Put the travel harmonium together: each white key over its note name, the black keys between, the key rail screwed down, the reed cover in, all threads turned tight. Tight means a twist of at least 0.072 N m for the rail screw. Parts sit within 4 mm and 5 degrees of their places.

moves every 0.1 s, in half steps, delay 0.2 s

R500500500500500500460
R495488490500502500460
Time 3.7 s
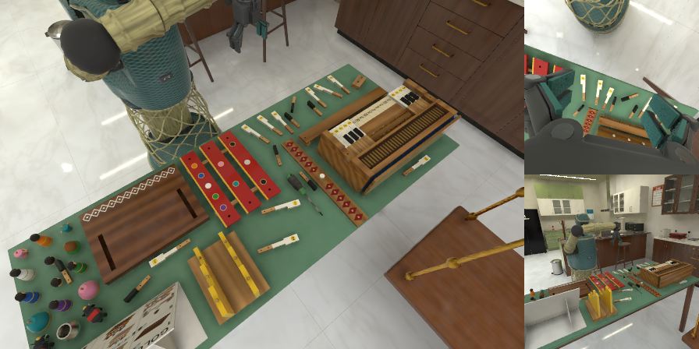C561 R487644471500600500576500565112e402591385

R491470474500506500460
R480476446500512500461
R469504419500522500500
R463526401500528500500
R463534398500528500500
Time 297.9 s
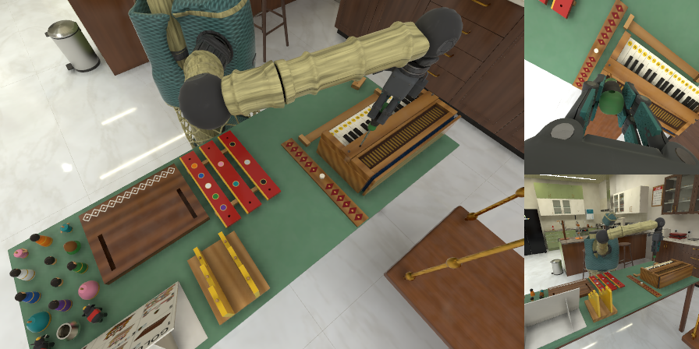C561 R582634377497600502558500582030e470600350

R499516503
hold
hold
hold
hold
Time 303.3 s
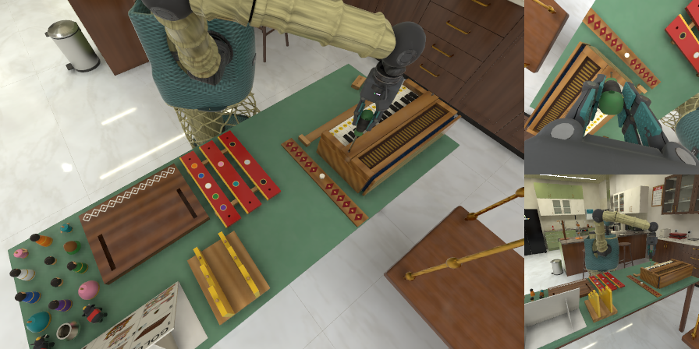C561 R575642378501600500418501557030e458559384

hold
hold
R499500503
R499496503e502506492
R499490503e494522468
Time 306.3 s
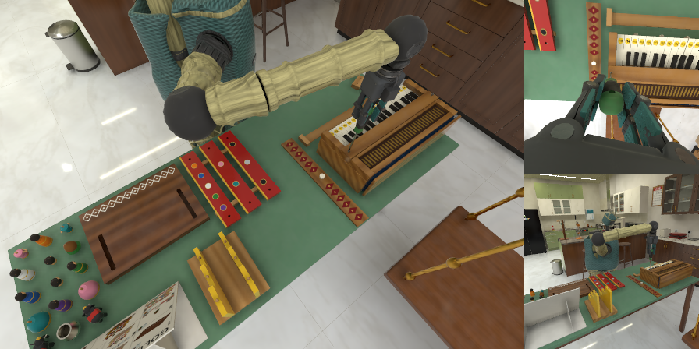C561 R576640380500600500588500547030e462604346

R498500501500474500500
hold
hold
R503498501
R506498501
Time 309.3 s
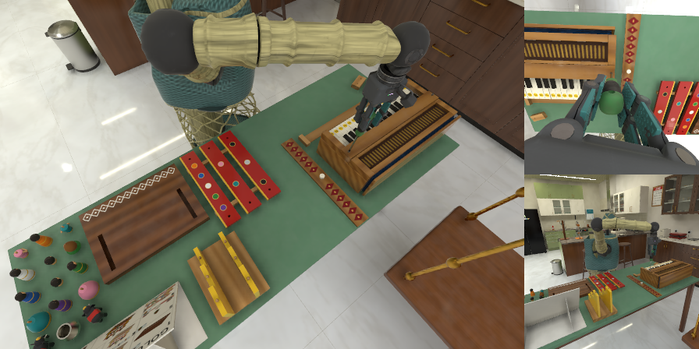C561 R577642377500600500403500474030e458576365

R495504503499616503500
R495504503499616503500
R495504503499586503500
R497504502499538503500
hold
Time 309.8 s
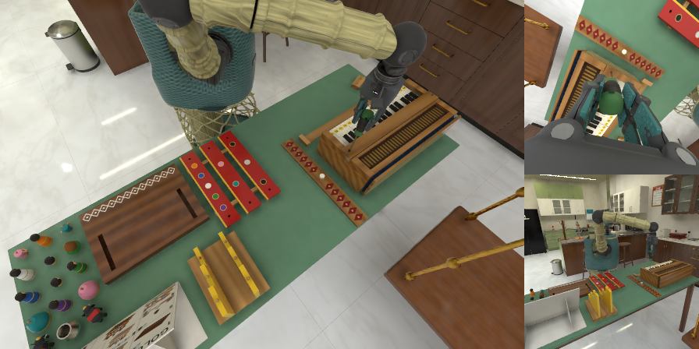C561 R576642378501600500430501572030e458561381

hold
R498502501499500503500
R498496501
R497488499499492503500
R502488499501450502500
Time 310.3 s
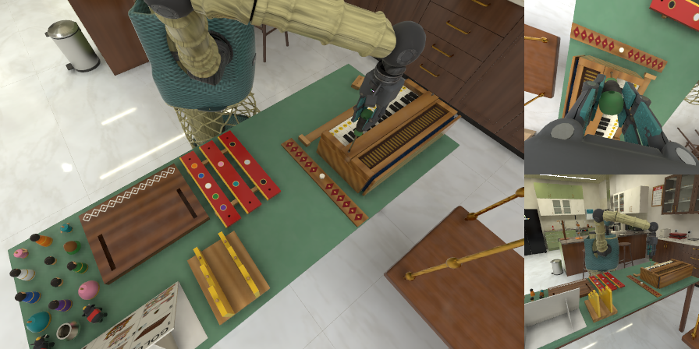C561 R576642378501600500437501578030e458558384

R503494498500406500500
R507500496500386500500
R506500499502384499500
R507500503502386499500
R507500503500388500500
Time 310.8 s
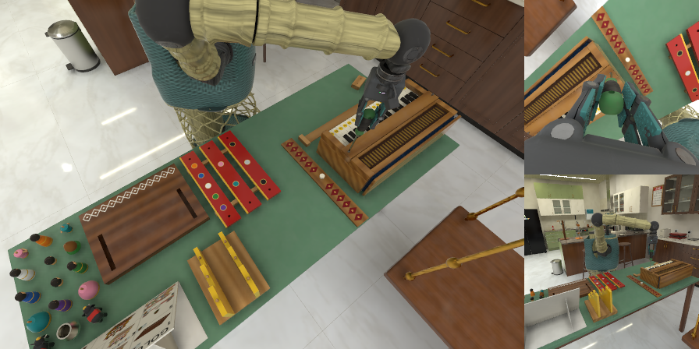C561 R576641377500600500402500518030e457566374

R507500503500390500500
R506500506502390499500
R503498505502390499500
R501500506500392500500
R503500508500394500500
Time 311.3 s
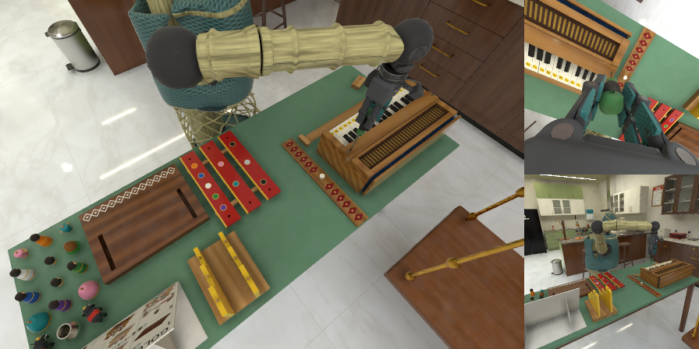C561 R578640378500600500437500423030e459581361

R501500509502394499500
R500500507502394499500
R497500507500394500500
R497498507500394500500
R497498507500394500500
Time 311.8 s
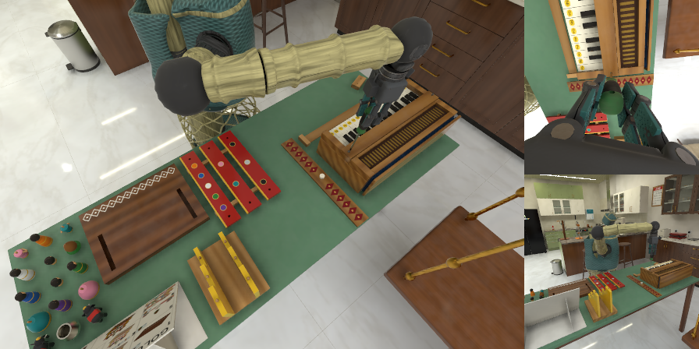C561 R578641379500600500533500405030e461592353

R496498505500394500500
R496500505500394500500
R495500503500394500500
R494500501501396502500
R494498501501398502500
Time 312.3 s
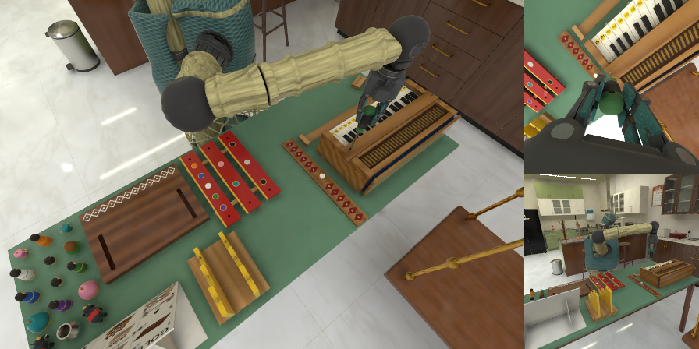C561 R577640380500600500598500478030e462600349

R494500501500398500500
R496498500502398499500
R496498498500412500500
R497500499500450500500
hold
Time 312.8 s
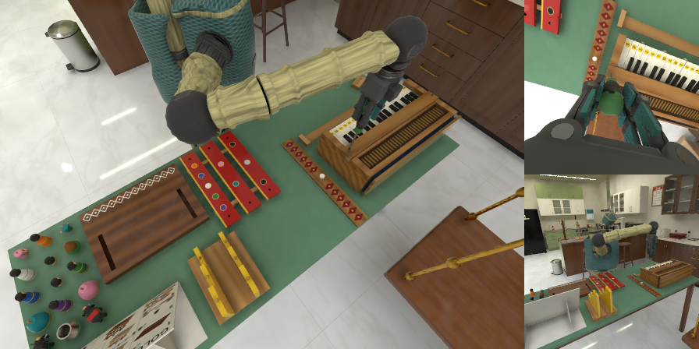C561 R576640380500600500574500568030e463606346

hold
R501498502
hold
hold
hold
R502498499
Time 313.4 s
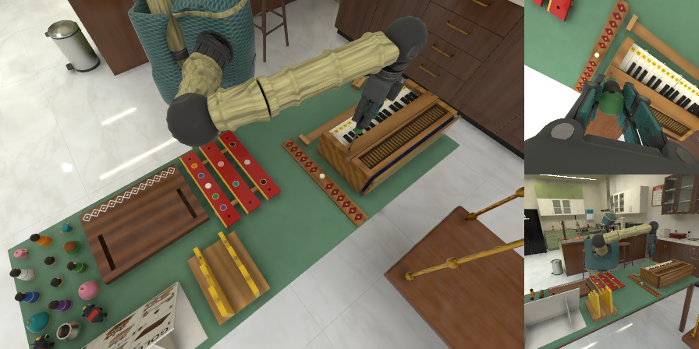C561 R575641380500600500564500577030e463608345

R502504499
R500512500
R501512502500504500500
R501506502500512500500
R502506503500540500500
R504506502500576500500
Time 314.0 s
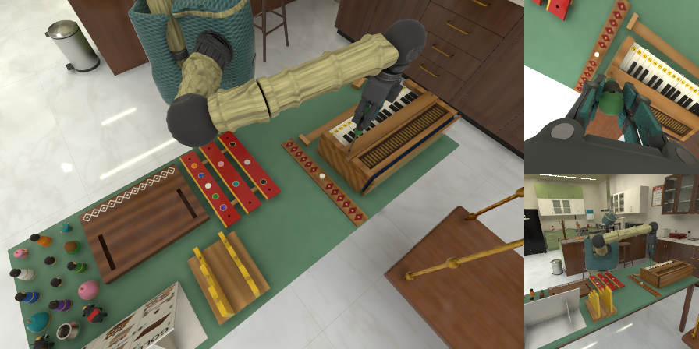C561 R576642379500600500565500576030e463608345

R505504504500596500500
R507504503500604500500
R507504500500606500500
R507504500500606500500
R506504499499606498500
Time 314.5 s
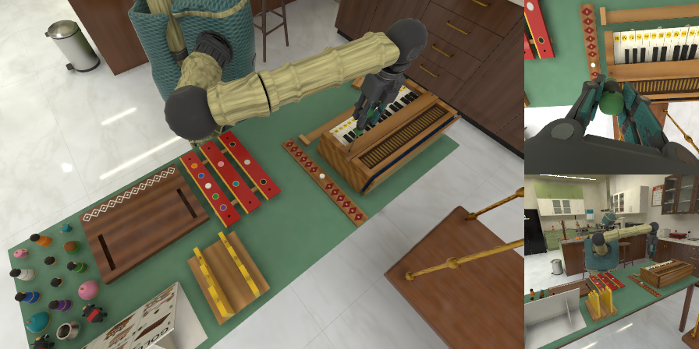C561 R577642380500600499599500517030e463603347

R506504499499606498500
R505504497499606498500
R504504495500606500500
R503504493499606498500
R501504494499606498500
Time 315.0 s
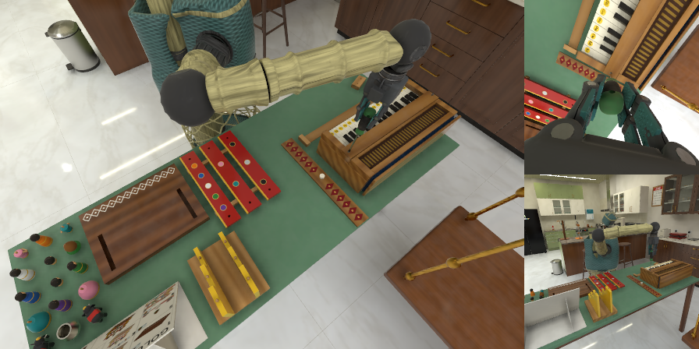C561 R578642380499600500568500426030e462596351

R501504494500606500500
R501504494498606501500
R500504496498608501500e494470520
R498504497497610499500
R495504496499612498500
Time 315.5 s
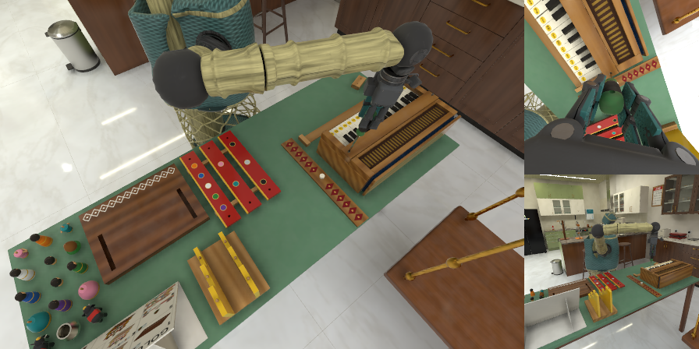C561 R578642378499600500474500403030e460588356

R496504498499612498500
R496504498498610501500
R497504499498612501500
R496504500500614500500
R494504501497616499500
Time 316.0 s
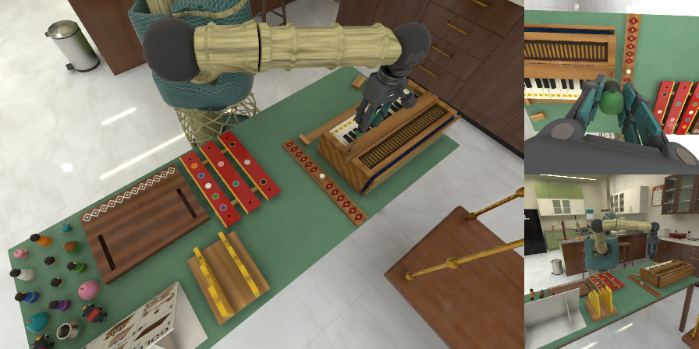C561 R577642377500600500404500474030e458577364

R494504501498616501500
R495504503498606501500
R497504502498564501500
hold
hold
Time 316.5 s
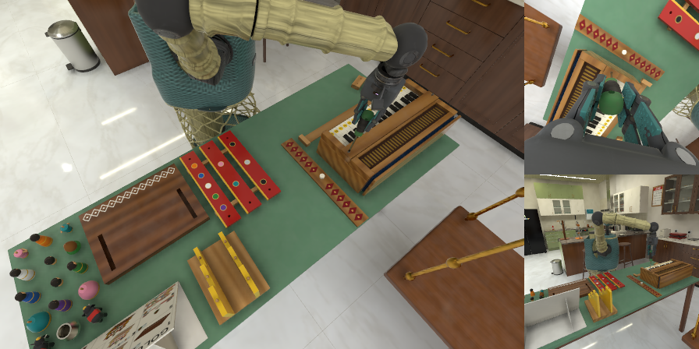C561 R576642377501600501430500571030e457562379

hold
R500496500
R500488500498492501500
R502488499498452501500
R503494498498408501500
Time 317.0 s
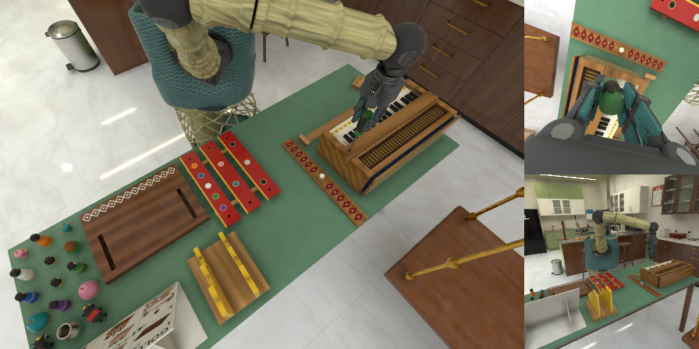C561 R576642378501600501437500577030e458561381

R507500496500390500500
R508502497502388499500
R506500501502388499500
R505500504500388500500
R505500504500388500500
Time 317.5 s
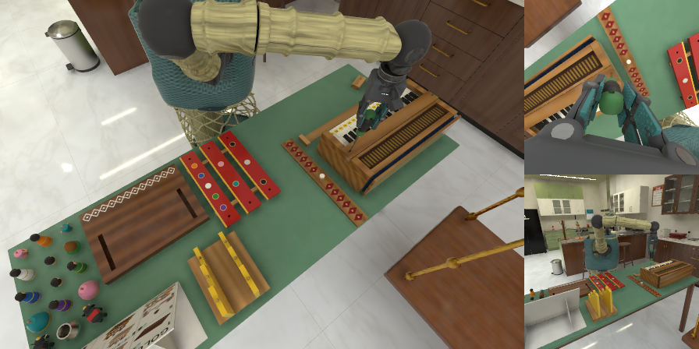C561 R577641377500600500400500509030e457572369

R505500504502390499500
R503498505502392499500
R504498507500392500500
R503500508500394500500
R503500508500394500500
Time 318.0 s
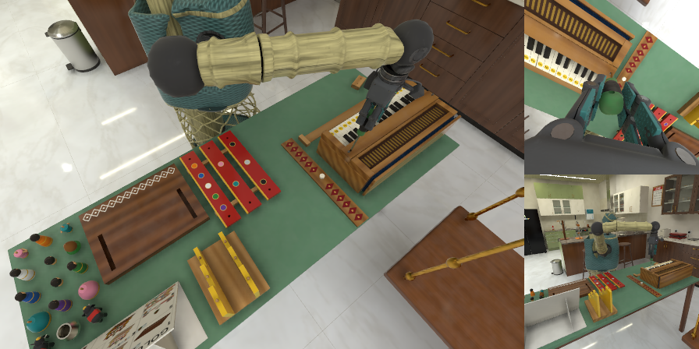C561 R578641377500600500443500418030e459585358

R500500507502394499500
R498500508502394499500
R497498507500394500500
R497498507500394500500
R496498505500394500500
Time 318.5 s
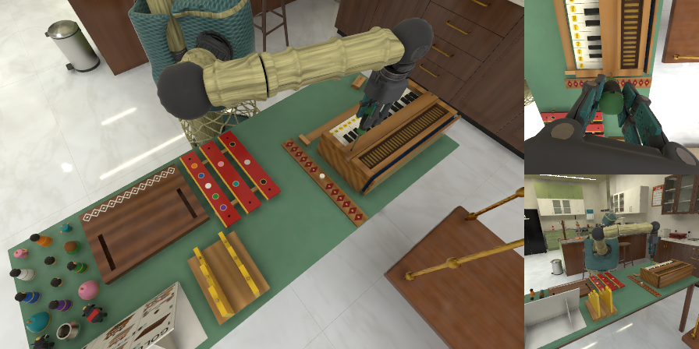C561 R578641379500600500540500408030e461595352

R495500503500394500500
R493500504500394500500
R495498503500396500500
R494498501501398502500
R496500500501398502500
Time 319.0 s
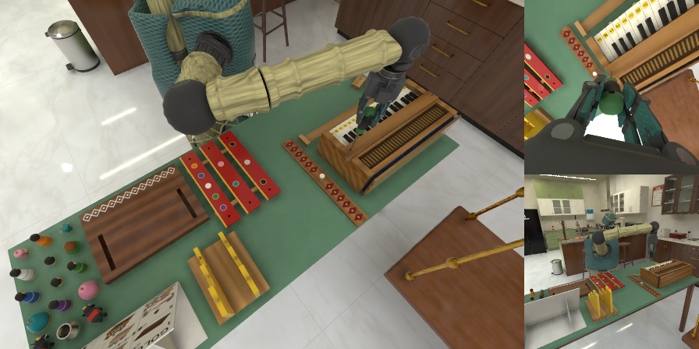C561 R577641380500600500599500486030e462602348

R494500499500398500500
R494498499500408500500
R497498499502446499500
hold
R499500503500498500500
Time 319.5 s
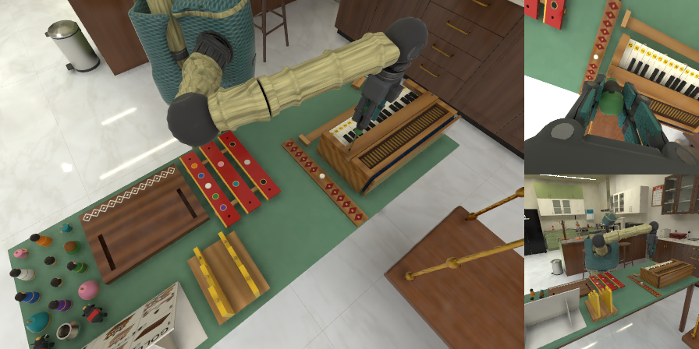C561 R576641379500600500569500572030e463608345

R499498503
R499500503
R501506502
R500512500
R500510500500508500500
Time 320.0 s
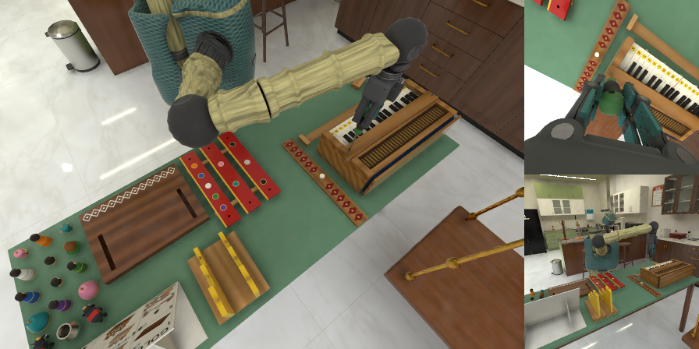C561 R576641379500600500564500577030e463608345

R503510501500522500500
R506510501498554501500
R507510503498586501500
R506512501498600501500
R506512501500604500500
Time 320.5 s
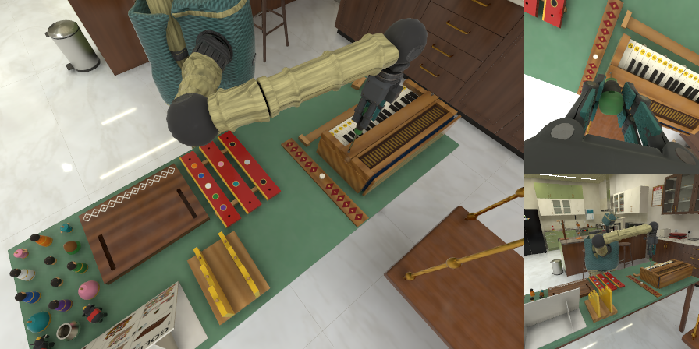C561 R576641380500600500578500563030e463607345

R506512499500606500500
R506512499500608500500
R506512499500608500500
R507512496500606500500
R507512496500606500500
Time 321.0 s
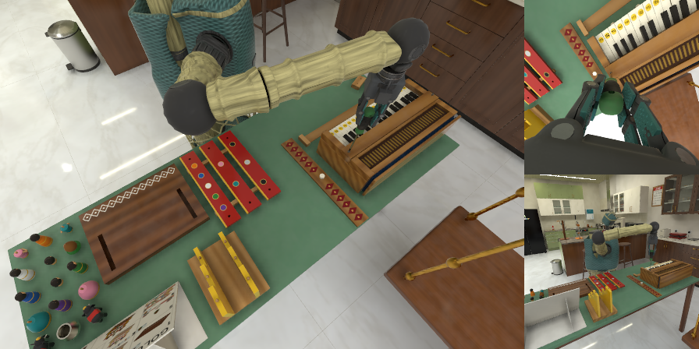C561 R577641380500600500595500470030e462601348

R506512494500606500500
R503512493500606500500e495482510
R503512493500606500500e493480511
R501512494498608501500e493474516
R500512496498608501500
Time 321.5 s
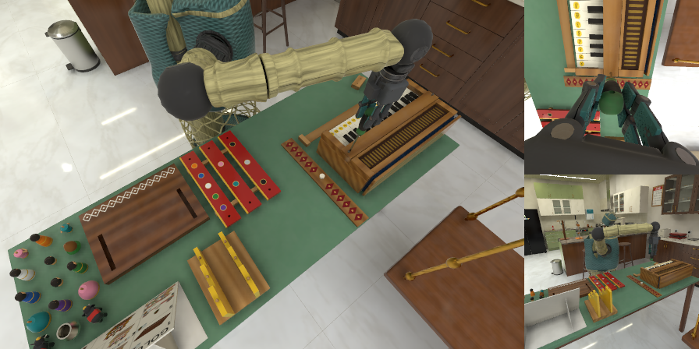C561 R578641379500600500526500404030e461594352

R499512494500610500500
R497512495500612500500
R497512495500612500500
R496512498498612501500
R496512498498612501500
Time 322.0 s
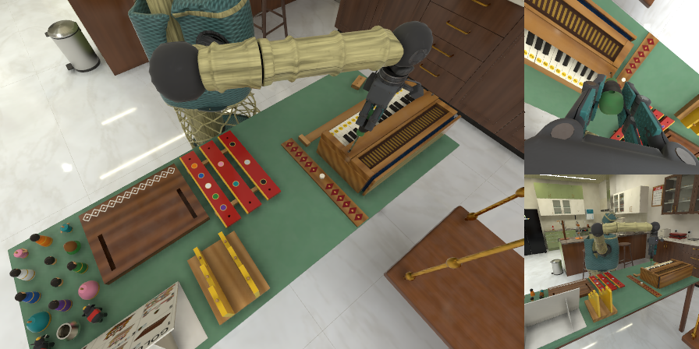C561 R578641377500600500431500428030e459585358

R494512499498610501500
R496512500498610501500
R496512500498612501500
R497512502498616501500
R497510502498596501500
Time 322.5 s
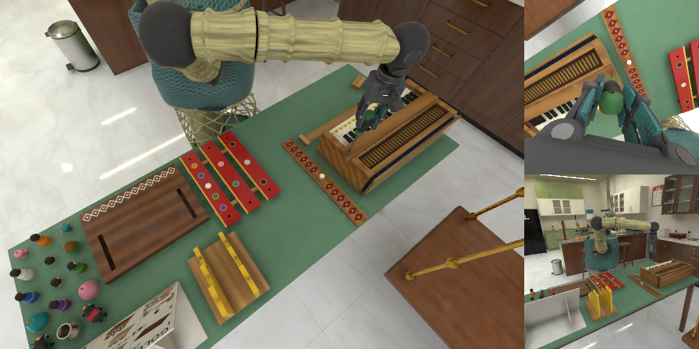C561 R576642377500600500403500523030e457572368

R497510499498550501500
R499510498
hold
hold
R500500500
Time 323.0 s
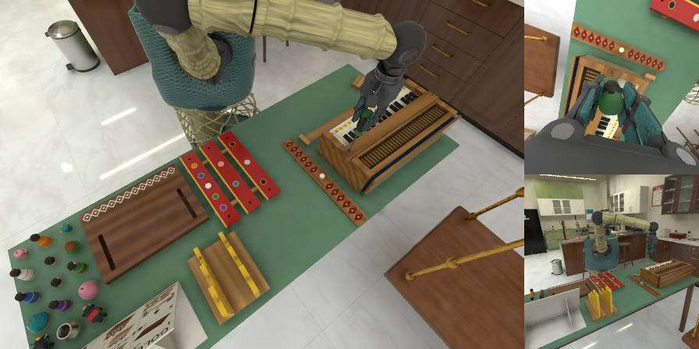C561 R576642377501600501437500577030e457563378

R502490499498492501500
R503488498498450501500
R503492498500406500500
R505500497500390500500
R505502497500390500500
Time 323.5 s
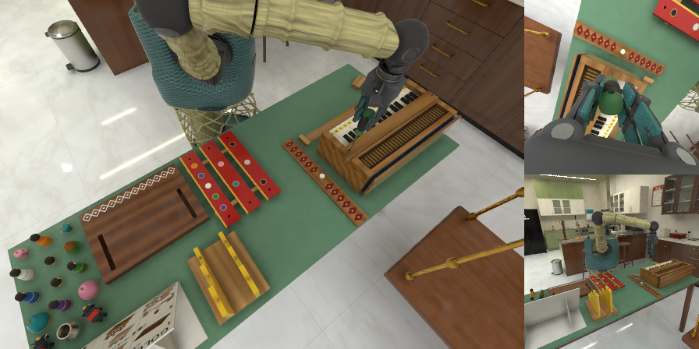C561 R576640377500600500425500566030e457564377

R507500503500390500500
R506498506502388499500
R505500504502390499500
R504500502500394500500
R503500505500394500500
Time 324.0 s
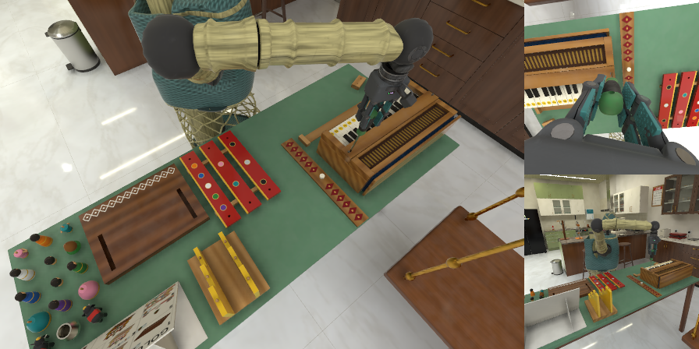C561 R577640377500600500406500467030e458579362

R504498507500394500500
R503500508500394500500
R501500506500394500500
R500500507502394499500
R498500508501394502500
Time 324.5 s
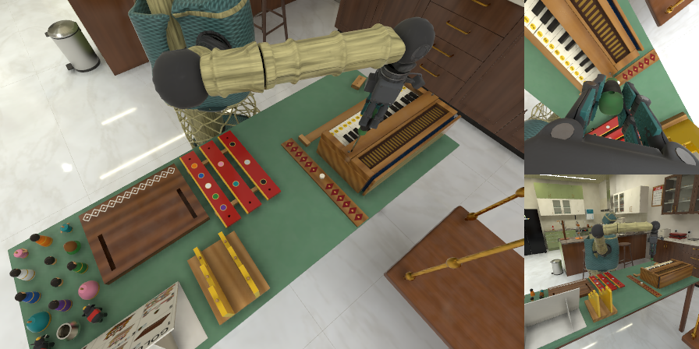C561 R578640378500600499479499402030e460590355

R497500507500394500500
R497498507500394500500
R496498505500394500500
R496500505500394500500
R495500503501394502500
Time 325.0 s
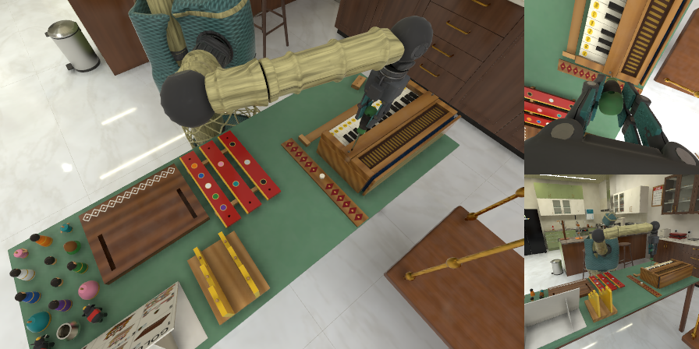C561 R578640379500600500572500430030e462598350

R494498501503396501500
R494500501502398499500
R494500501500398500500
R496500500500398500500
R497498499500406500500
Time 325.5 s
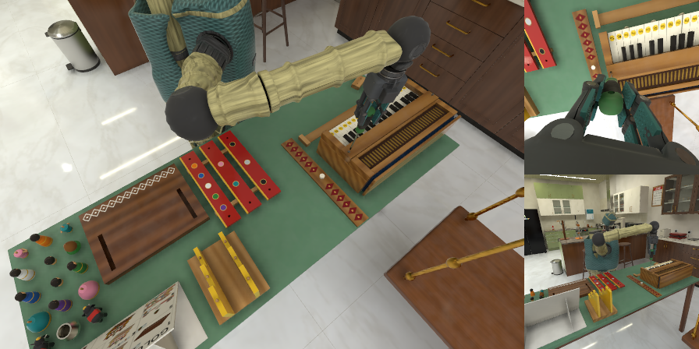C561 R577640380500600500597500523030e463605346

R497498499500442500500
R498498501500480500500
hold
hold
R500502500
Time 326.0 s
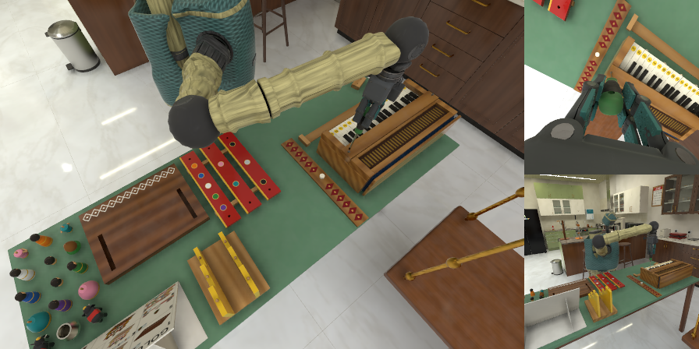C561 R576640379500600500564500577030e463609345

R501506497
R502512499
R500514500
R499510503500506500500
R499508503500518500500
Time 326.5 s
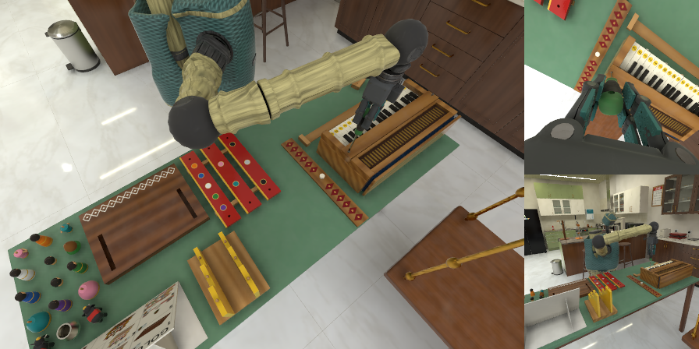C561 R576642379500600500564500577030e463609344

R501508502500550500500
R504508502501584502500
R507508503501600502500
R507506503500604500500
R504506502499606498500
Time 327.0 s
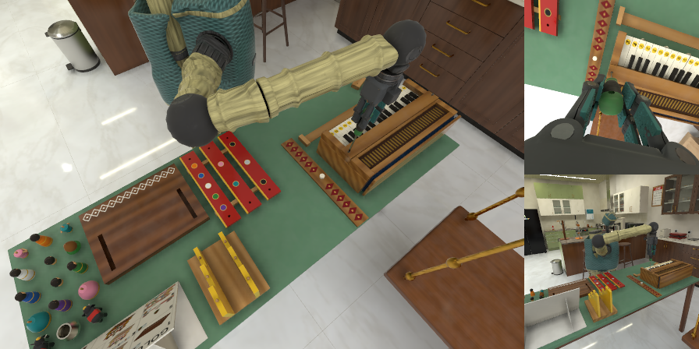C561 R576642379500600500587500549030e463608345

R506506501499606498500e496488505
R506506499500606500500
R506506499500606500500
R504506500499606498500
R503506498499606498500
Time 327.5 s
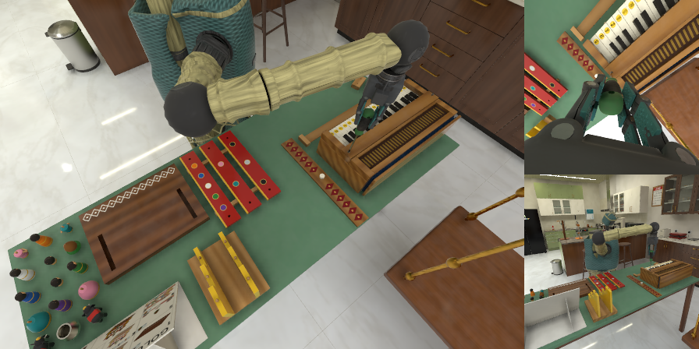C561 R577642379499600500589501454030e463602348

R504506495499606498500
R504506495497606499500
R504506495497606499500
R502506496497606499500
R500506496497606499500
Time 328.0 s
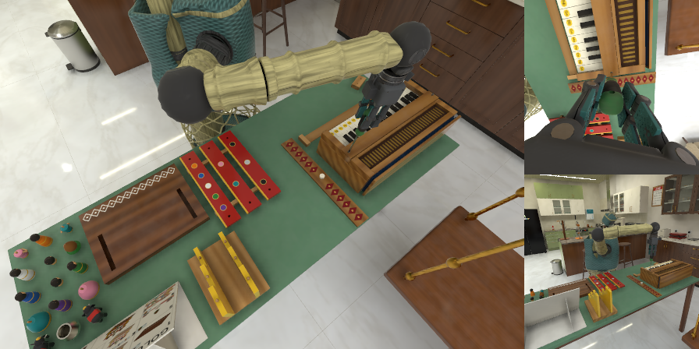C561 R578642379499600501509501400030e461595352

R500506496497608499500
R500506496498610501500
R498506497498610501500
R496506498497612499500
R496506498497612499500
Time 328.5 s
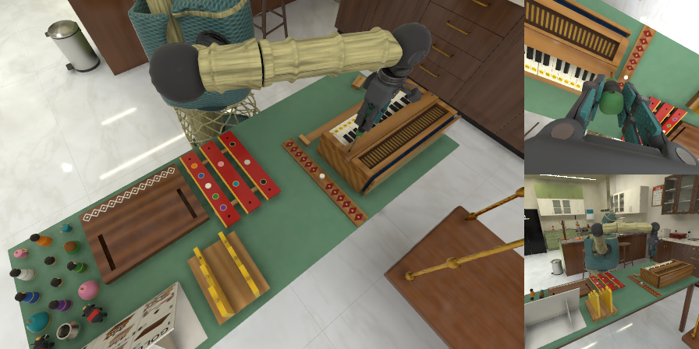C561 R578642377500600501420500440030e459585358

R497506499498610501500
R497506499498612501500
R497506499498614501500
R497506499498602501500
R498506501498558501500
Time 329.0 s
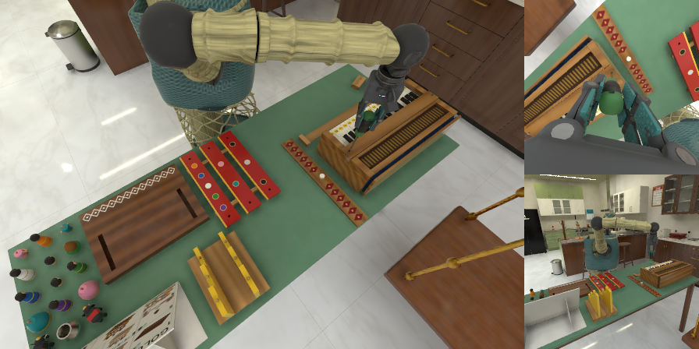C561 R577643377500600501408500540030e457572368

R500506500497518502500
R499506498498504501500
hold
hold
R500496500
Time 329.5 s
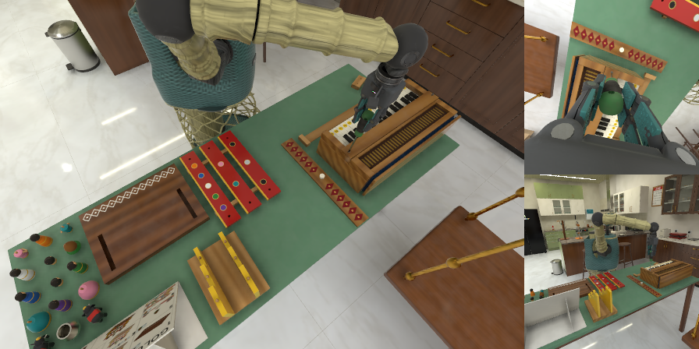C561 R576643377500600501437499577030e457565375

R502490499498492501500
R502490499498450501500
R503494501497406499500
R506500499499388498500
R506500499502388499500
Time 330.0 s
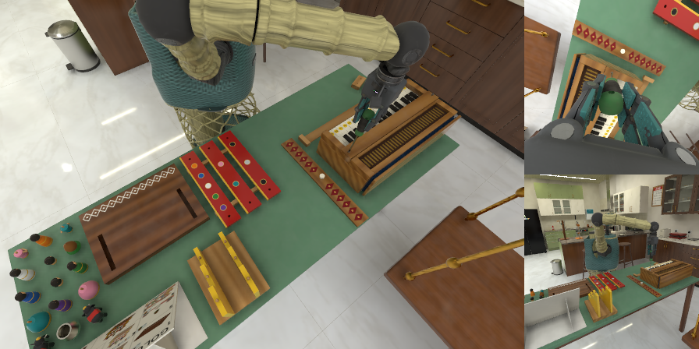C561 R576641377500600500425500566030e457567374

R506498501503390501500
R505498504500390500500
R503500505500390500500
R503500505500392500500
R503500505502394499500
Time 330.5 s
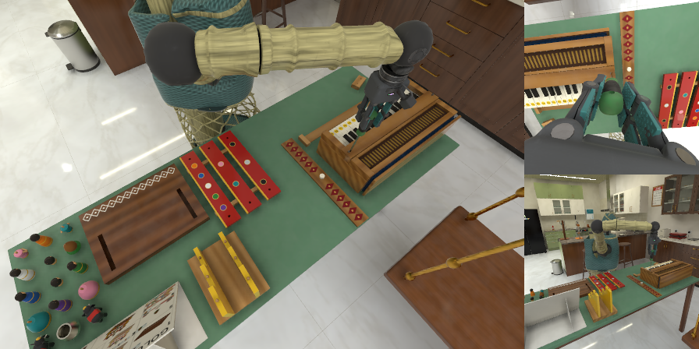C561 R578641377500600500406500467030e458581361

R501500506502394499500
R500500504500394500500
R499500506500394500500
R500500507500394500500
R497498507502394499500
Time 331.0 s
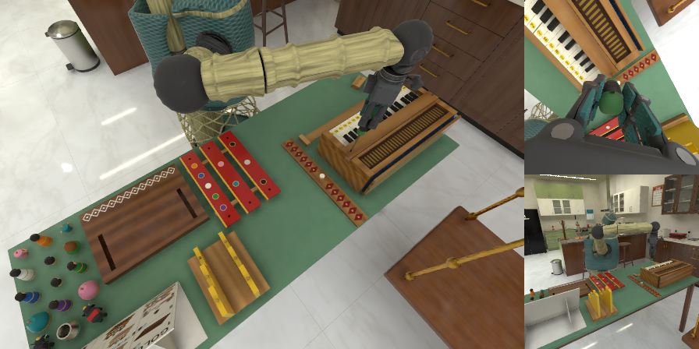C561 R578641378500600500479500402030e460591354

R499498506502394499500
R498500504500394500500
R496500505500396500500
R495498503500396500500
R495498503500398500500
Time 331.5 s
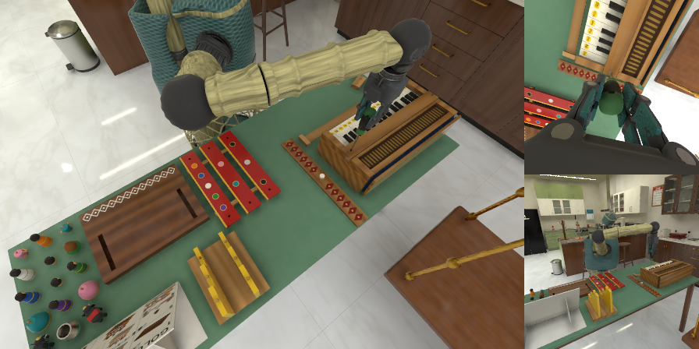C561 R578641379500600500572500431030e462600349

R497500502500398500500
R496500500500398500500
R496498500500398500500
R496498500500400500500
R497498499500404500500
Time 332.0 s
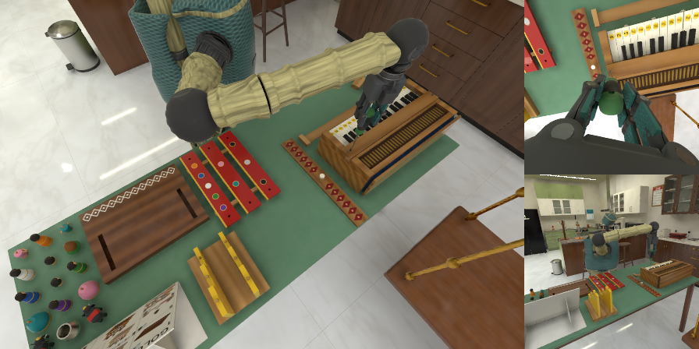C561 R577641379500600500598500521030e463606346

R499500498500438500500
R500500500500476500500
R499498503
R499498503
hold
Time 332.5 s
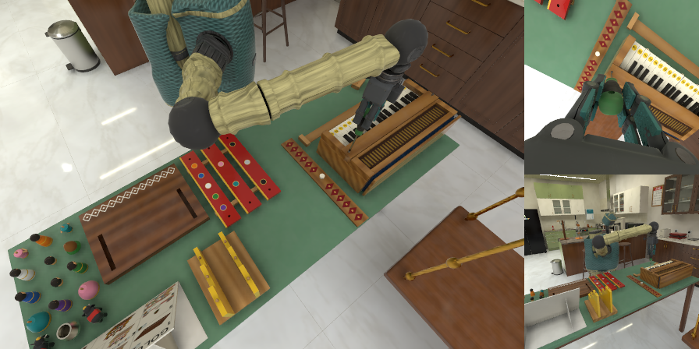C561 R576641379500600500563500577030e463610344

R498506501
R499514503
R499512503500506500500
R499508503500516500500
R501508502501548502500
